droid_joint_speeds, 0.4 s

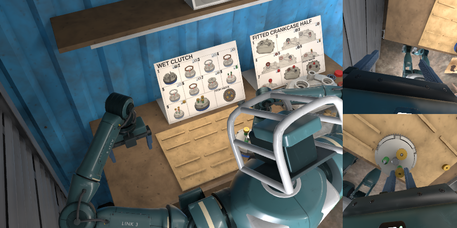R joints 94 56 -94 122 -89 89 -162, 379 -209 107, 0 0 -100, 74 -67 0, 24. L joints 136 68 -97 110 -60 115 -131, 336 320 338, 0 -1 -100, 0 -100 1, 110. Torso joints 386. Base. Camera -271 389 1126, 65 -23 -73, -39 -92 -6

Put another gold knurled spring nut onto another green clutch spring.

[0.01, 0.00, 0.01, 0.00, 0.02, 0.01, 1.70, 0.86, 0.01, -0.01, 0.00, -0.01, 0.01, 0.01, 0.00, 0.00, -0.006, 0.000, 0.000, 0.000]
